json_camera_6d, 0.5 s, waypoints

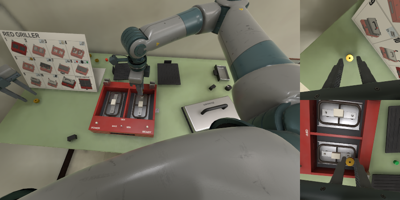R -47 -50 581, 0 48 88, 13 -87 48, 25. L -644 -21 614, 0 49 87, 58 -71 40, 40. Base. Camera 587, 0 -49 -87
{"right": {"position": [-0.047, -0.050, 0.581], "rotation": [-0.992, -0.112, 0.057, 0.125, -0.870, 0.476], "gripper": 0.025}, "left": {"position": [-0.644, -0.021, 0.614], "rotation": [-0.812, -0.507, 0.288, 0.583, -0.709, 0.396], "gripper": 0.040}, "base": [0.000, 0.000, 0.000]}

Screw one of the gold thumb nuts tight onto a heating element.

{"right": {"position": [-0.046, -0.029, 0.607], "rotation": [-0.995, -0.089, 0.048, 0.101, -0.871, 0.481], "gripper": 0.015}, "left": {"position": [-0.644, -0.022, 0.614], "rotation": [-0.814, -0.506, 0.284, 0.581, -0.710, 0.399], "gripper": 0.040}, "base": [0.000, 0.000, 0.001]}
